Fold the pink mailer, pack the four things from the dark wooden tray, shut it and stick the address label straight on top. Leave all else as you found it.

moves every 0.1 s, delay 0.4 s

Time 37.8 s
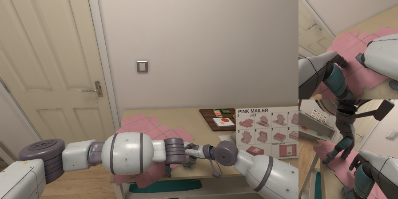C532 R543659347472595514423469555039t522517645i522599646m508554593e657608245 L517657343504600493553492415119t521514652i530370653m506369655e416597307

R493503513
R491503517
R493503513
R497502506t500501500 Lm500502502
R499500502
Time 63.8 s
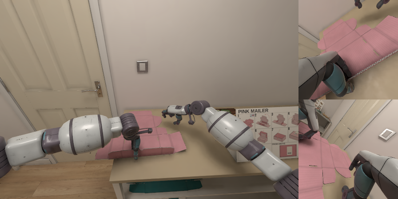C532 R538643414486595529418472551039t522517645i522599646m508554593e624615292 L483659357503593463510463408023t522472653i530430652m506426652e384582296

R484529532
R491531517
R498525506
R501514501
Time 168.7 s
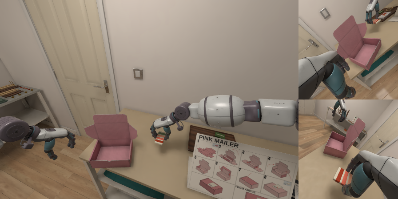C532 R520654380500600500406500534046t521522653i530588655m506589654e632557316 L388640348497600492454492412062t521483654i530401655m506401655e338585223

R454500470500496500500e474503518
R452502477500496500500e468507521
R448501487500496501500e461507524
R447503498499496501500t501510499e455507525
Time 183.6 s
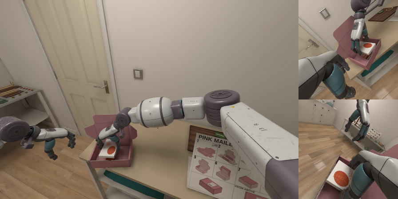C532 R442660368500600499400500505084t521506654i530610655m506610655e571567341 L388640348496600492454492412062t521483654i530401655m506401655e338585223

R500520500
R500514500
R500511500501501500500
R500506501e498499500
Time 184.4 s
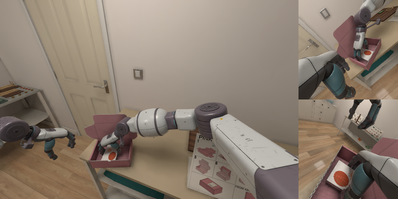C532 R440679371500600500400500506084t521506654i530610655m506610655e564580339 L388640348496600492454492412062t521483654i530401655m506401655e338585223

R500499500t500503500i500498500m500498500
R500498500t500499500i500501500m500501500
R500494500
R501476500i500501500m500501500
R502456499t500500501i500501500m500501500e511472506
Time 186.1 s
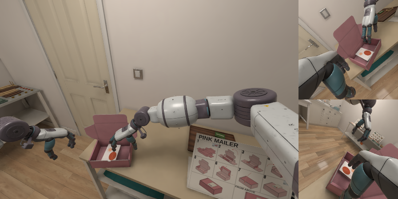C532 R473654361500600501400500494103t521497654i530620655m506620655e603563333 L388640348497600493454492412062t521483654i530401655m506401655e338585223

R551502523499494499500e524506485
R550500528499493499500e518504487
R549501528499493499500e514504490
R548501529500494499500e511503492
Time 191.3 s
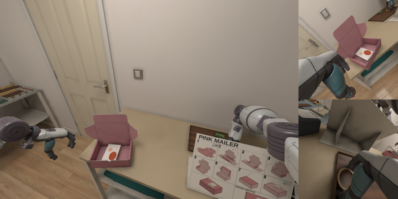C532 R647681386499600500431500427088t521503653i530611655m505611654e623585316 L388640348497600492454492412062t521483654i530401655m506401655e338585223

Rt500501500i500499500
Rm500495500
Rm500495500
hold
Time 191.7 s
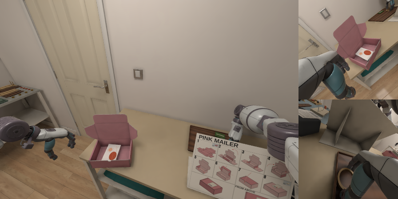C532 R647681386500600500431500427077t521509653i529606654m505607654e623585316 L388640348497600493454492412062t521483654i530401655m506401655e338585223

Rt500502500m501500500
Rt500506500i500496500
Rt500510500i500494500m500499500
Rt501511500i500493500m500497500
hold
R500503501t501510500i500492500m500496500
hold
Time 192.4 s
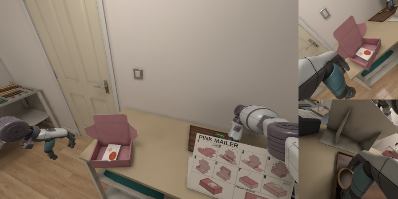C532 R647681386500600500431500427074t521510653i530606654m506604654e623585316 L388640348497600493454492412062t521483654i530401655m506401655e338585223

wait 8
R500499501
R500491501
R501472501e525475489
R500454500e533464485
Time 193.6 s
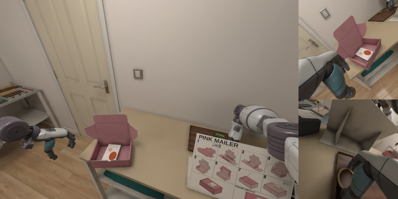C532 R647681386500600500431500427073t521511653i530605654m506603654e623585317 L388640348497600493454492412062t521483654i530401655m506401655e338585223

R493447500500501500500
R483452502499502501500
R470464509499504501500
R458478514500505501500e503488500
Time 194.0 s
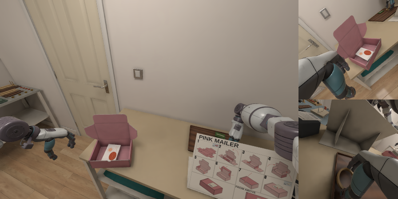C532 R647676386500600500431500427073t521511653i530605654m506603654e628580313 L388640347497600492454492412062t521483654i530401655m506401655e338585223

R450491515500506501500e497494504
R448496515500507501500e493498507
R448499514500507501500e490501509
R448500514500507501500e489502510
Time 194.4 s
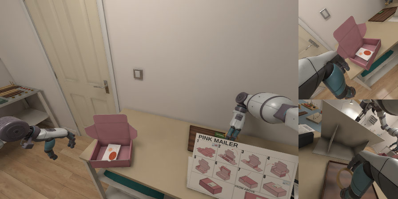C532 R640656389501600500429501429073t521511653i530605654m506603654e638569309 L388640348497600493454492412062t521483654i530401655m506401655e338585224

R448500515500507501500e488503511
R447500515500507501500e487503511
R447499515500507501500e485503512
R448499515500507501500e484502512
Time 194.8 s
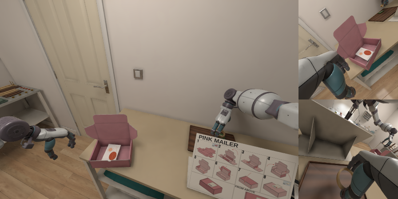C532 R619654395501600500423501436073t521511653i530605654m506603654e636567311 L388640348497600492454492412062t521483654i530401655m506401655e338585223

R447500511500507501500e486502510
R446501506501507501500e491502507
R447498499501507501500e497500502
R449499490501507500500e502500498
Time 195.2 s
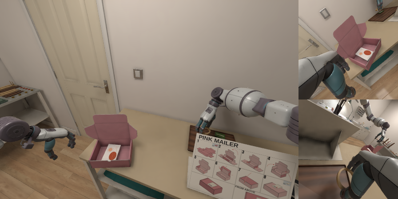C532 R597653401501600500417500445073t521511653i530605654m506603654e630568316 L388640348496600492454492412062t521483654i530401655m506401655e338585223

R450500482500507501500e508500494
R452500477500507501500e510499493
R454502473500507501500e510499493
R453499473501507501500e508498494
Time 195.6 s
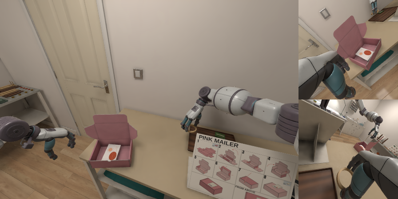C532 R572653403501600500411500455073t521511653i530605654m506603654e626568319 L388640348496600492454492412062t521483654i530401655m506401655e338585223

R453500472500507502500e505499496
R453501472500507502500e503500498
R454500473500507501500e500499500
R454500473500507501500e497499502
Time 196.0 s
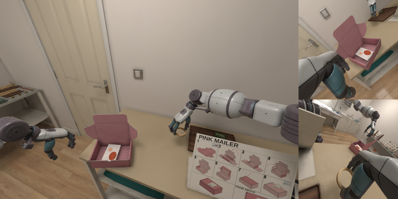C532 R554653395501600500407501463073t521511653i530605654m506603654e629567317 L388640348497600492454492412062t521483654i530401655m506401655e338585223

R454501472500507501500e495498504
R453502471500506501500e493498506
R453500472500506501500e490498509
R453499473500507501500e487496510
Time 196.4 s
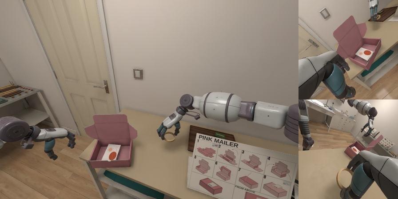C532 R531653382501600500403501474073t521511653i530605654m506603654e629566317 L388640348497600492454492412062t521483654i530401655m506401655e338585223

R453500474500507501500e484496512
R452500475500506501500e479495514
R451502479500506501500e473495517
R448501485501507501500
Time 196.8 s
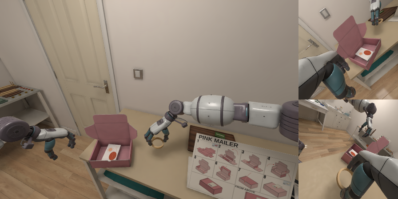C532 R514653371501600500402501482073t521511653i530605654m506603654e626565320 L388640348496600492454492412062t521483654i530401655m506401655e338585223

R447503492500507500500
R446503498500507500500e458498521
R446503503501507501500e455498520
R446503506501507501500e454499517
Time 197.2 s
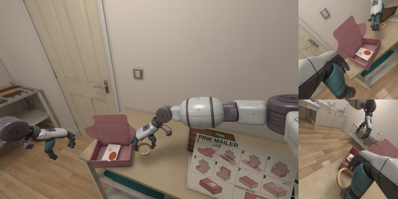C532 R493653361500600500400500492073t521511653i530605654m506603654e617562326 L388640348496600492454492412062t521483654i530401655m506401655e338585223

R447503507501507501500e452501515
R449502507501506500500e453502513
R458503505501505500500e461503509
R469502504501504501500e472502505
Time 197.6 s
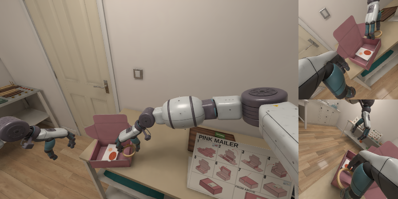C532 R471655360500600500400500503073t521511653i530605654m506603654e599561335 L388640348496600492454491412062t521483654i530401655m506401655e338585223

R484500503e486501502
hold
hold
hold
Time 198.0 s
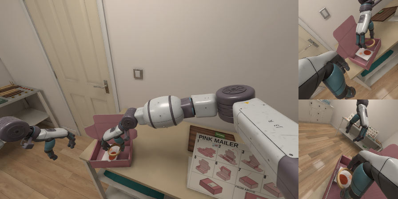C532 R448656362500600500401501512073t521511653i530605654m506603654e577562341 L388640348496600492454492412062t521483654i530401655m506401655e339585223

R500500501
hold
R495505506
R488513516
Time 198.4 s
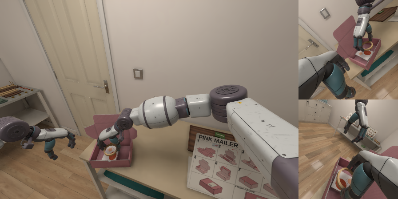C532 R445656363500600500401500514073t521511653i530605654m506603654e576562341 L388640348496600492454492412062t521483654i530401655m506401655e338585223

R485524520
R488531515e480521499
R494532508e486518498
R498526503
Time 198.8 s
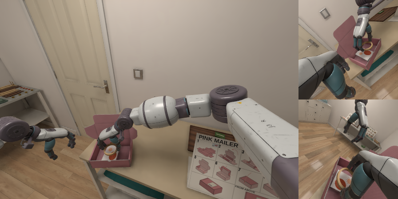C532 R445656364499600501401499513073t521511653i530605654m506603654e575563341 L388640348496600493454492412062t521483654i530401655m506401655e338585223

R501519500
R501513499
R500509500
hold
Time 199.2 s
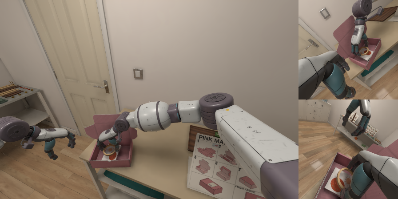C532 R440668370500600500401500513073t521511653i530605654m506603654e567572340 L388640348496600492454492412062t521483654i530401655m506401655e339585223

hold
hold
hold
Rt500505500i500497500m500498500
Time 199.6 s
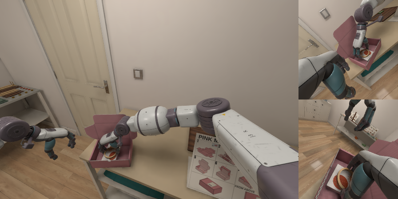C532 R440675370500600500401499513073t521511653i530605654m506603654e566576340 L388640348496600493454492412062t521483654i530401655m506401655e338585223

R500499500t501500500i500499500m500499500
R500498500t500499500i500501500m500501500
R500494500
R501476500t500499500i500501500m500502500
R503458497i500502500m500502500e511472505
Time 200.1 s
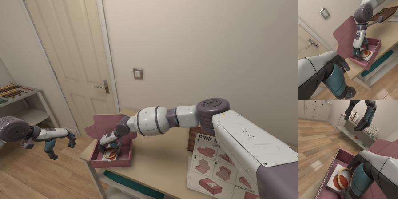C532 R440675370500600501401500513074t522510653i530605654m506603654e566576340 L388640348497600492454492412062t521483654i530401655m506401655e338585223

R514454489500501500500t500495500i500505500m500505500e522466504
R527466479t500493500i500508500m500509500e534472500
R540480478499501500500t500493500i500507500m500509500e544481495
R549490481499502500500e549487491
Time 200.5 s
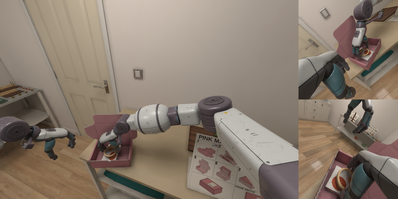C532 R440668370499600501401499513077t522509653i530606654m506604654e567574340 L388640348497600492454492412062t521483654i530401655m506401655e338585223

R554497484499502499500e551492487
R554499485499502499500e551494484
R554499486499503500500e551494481
R554500486499503500500
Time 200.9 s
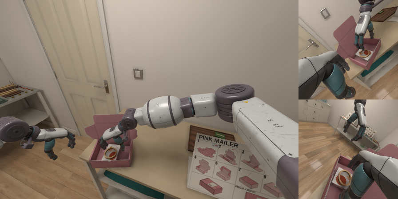C532 R456655361499600501401499516093t522501653i530615655m506614654e586560339 L388640348497600493454492411062t521483654i530401655m506401655e338585223

R554500492499502499500
R554500500499502499500e544493477
R553500511499503499500e539491478
R550500521499503499500e533493479
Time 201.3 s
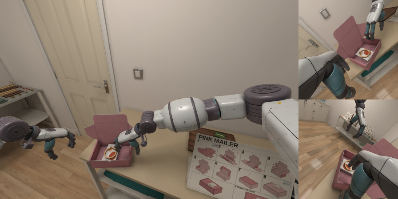C532 R478654355499600501402499520094t522501653i530615655m506615654e608558331 L388640348497600493454492412062t521483654i530401655m506401655e338585223

R546500530499503500500e526496482
R542500535499503500500
R538501539499503499500
R533499544500503499500
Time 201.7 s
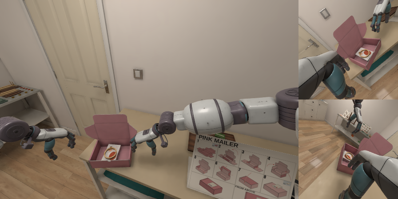C532 R500654359500600501403499523094t522501653i530615655m506615654e625555321 L388640348497600493454492412062t521483654i530401655m506401655e338585223

R526500548e499505500
R523501548500503500500e494506504
R529500543501503500500e500506499
R540501534501503499500e508506493
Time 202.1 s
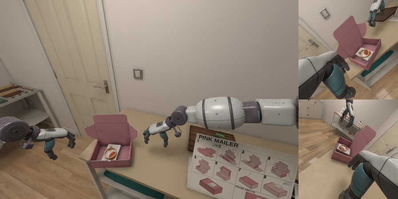C532 R515653372500600500404500527094t522501653i530615655m506615654e631556317 L388640348497600493454492412062t521483654i530401655m506401655e338585223

R548500525501503499500e515504487
R552499519500503500500e517504485
R553499517500503500500e517503484
R552500517500503500500e515503485
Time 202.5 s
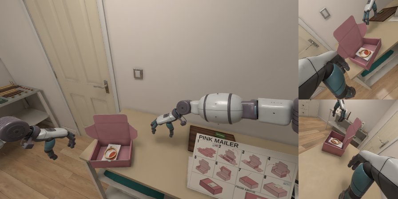C532 R528654391500600500405500530094t522501653i530615655m506615654e631559317 L388640348497600492454492412062t521483654i530401655m506401655e339585223

R551501517500503500500e513503487
R553502516500503499500e512504488
R553501515500503499500e511504489
R554501513500503500500e510503489
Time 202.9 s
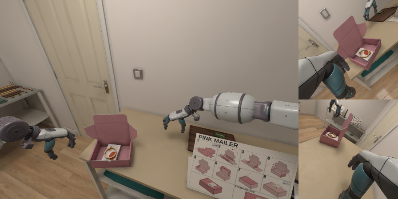C532 R551653401499600500406499535094t522501653i530615655m506615654e639561310 L388640348496600493454492412062t521483654i530401655m506401655e338585223

R553503509500503500500e510503489
R554504507e509503489
R554506504500502499500e509504489
R554506504500503499500e508504489
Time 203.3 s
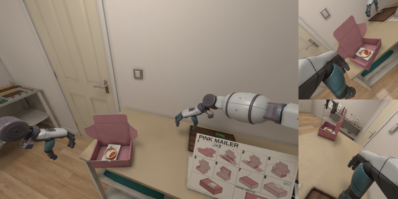C532 R571654406500600500408500538094t522501653i530615655m506615654e643562305 L388640347497600493454492412062t521483654i530401655m506401655e338585223

R555508503500503499500e507504490
R554506503500503500500e505504492
R555507502500503500500e503505494
R555506502500503499500e501505497
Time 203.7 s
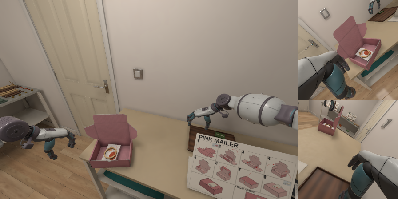C532 R597656409500600500409500542094t522501653i530615655m506615654e648565300 L388640348497600493454492412062t521483654i530401655m506401655e338585223

R554507502500503499500e499506500
R552507503e496507503
R543506502500502499500
R531503502500502499500
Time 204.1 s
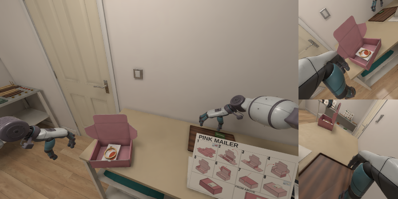C532 R618658410499600500411499545094t522501653i530615655m506615654e649566298 L388640348496600493454492412062t521483654i530401655m506401655e338585223

R515501501
hold
hold
hold
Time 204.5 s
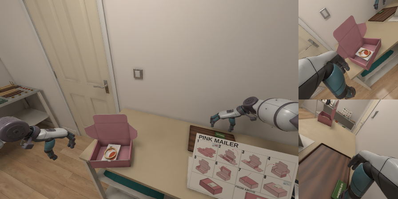C532 R638661411499600500412499548094t522501653i530615655m506615654e648569298 L388640347496600492454492412062t521483654i530401655m506401655e338585223

R501500500
hold
R500508499t500505500i500496500m500496500
R500522498t500506500i500495500m500495500
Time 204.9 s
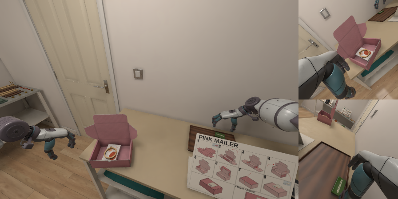C532 R640661411500600500413500549094t522501653i530615655m506615654e647570299 L388640348497600493454492412062t521483654i530401655m506401655e338585223

R501534497t500506500i500495500m500495500
R501537498m500499500e488518508
R500532499t500510500i500493500m500497500
R500523500t500502500i500498500m500499500
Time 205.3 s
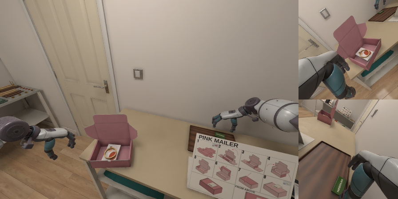C532 R640663411500600500413500549090t522503653i530613654m506613654e647571299 L388640348497600493454492412062t521483654i530401655m506401655e338585223

R500516500t499499500m500498500
R500511500i500502500
R500507500
Rt500499500
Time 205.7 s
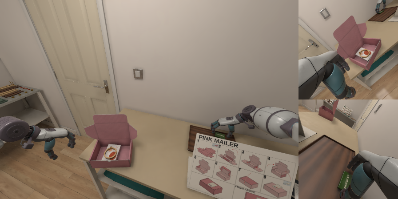C532 R641677410500600500413500549077t522511653i530606654m506609654e642578302 L388640348496600492454492412062t521483654i530401655m506401655e338585223

hold
Rm500501500
hold
Rt500504500i500496500m500497500
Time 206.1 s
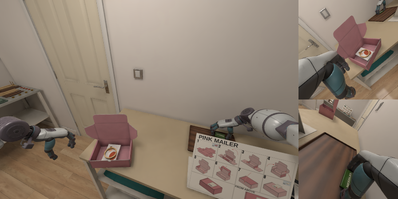C532 R641681410500600500413500549080t521508653i530608655m506608654e640582304 L388640348497600493454492412062t521483654i530401655m506401655e338585223

Rt500505500i500495500m500495500
Ri500495500
Rt500505500i500495500m500495500
Rt500505500i500495500m500495500
Rt500505500i500495500m500495500
Rt500505500i500495500m500495500
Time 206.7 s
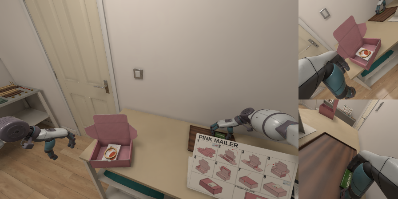C532 R641681410500600500413500549074t521510653i530604654m506604654e640582304 L388640348497600492454492412062t521483654i530401655m506401655e338585223

Rt501500500i500495500m500501500
Ri500495500
Rt500502500i500499500m500499500
Rt500507500i500498500m500497500
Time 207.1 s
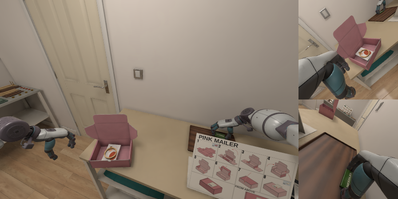C532 R641681410500600500413500549069t521512653i530601654m506600654e640582304 L388640348497600492454492412062t521483654i530401655m506401655e338585223

Rt500510500i500495500m500496500
Rt501511500i500494500
R501503500t501511500i500493500m500496500
hold
Ri500493499m500495499
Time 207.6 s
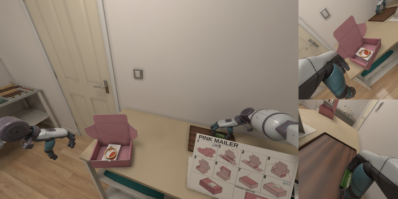C532 R641681410500600500413500549068t521512653i530600655m506600654e640582304 L388640348497600492454492412062t521483654i530401655m506401655e338585223

hold
hold
hold
hold
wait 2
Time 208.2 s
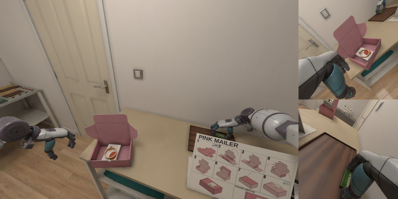C532 R641681410500600500413500549066t522513653i530599655m506599654e639582304 L388640348497600493454492412062t521483654i530401655m506401655e338585223

R501499499
R501491499
R500472500
R498453500e520471488
R493446499e521467487
R483451498500499501500e517472487
R468466498499498501500e512480490
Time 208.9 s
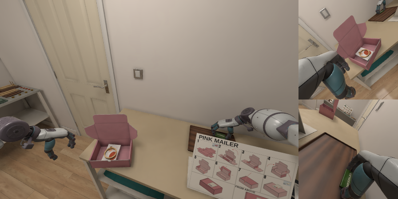C532 R641680410500600500413500549066t522513653i530599654m506599654e641581302 L388640348497600492454492412062t521483654i530401655m506401655e338585223

R455479499500497501500e508486493
R448491498499497500500e503492499
R447495498500497500500e500495501
R446498498500497501500e496497505
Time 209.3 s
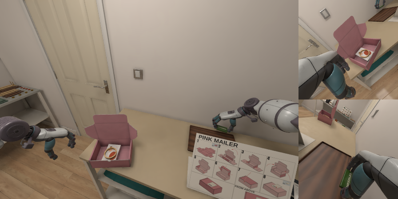C532 R637660410500600501412500548066t522513653i530599654m506599654e649569298 L388640348497600493454492412062t521483654i530401655m506401655e338585224

R445499497500497501500t499511499e494498507
R445500497500497501500e493499509
R445500498500497501500e492499511
R446500497500497500500e491499512
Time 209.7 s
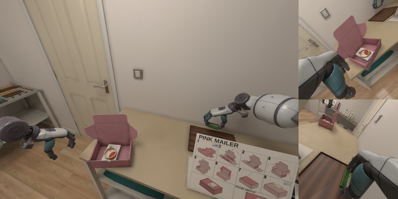C532 R614654409501600501410500544066t522513653i530599654m506599654e651563296 L388640348497600492454492412062t521483654i530401655m506401655e338585223

R446498495500497500500e490498512
R446498493500497501500e490498511
R447500490500498501500e490499512
R447501487500497500500e490499511
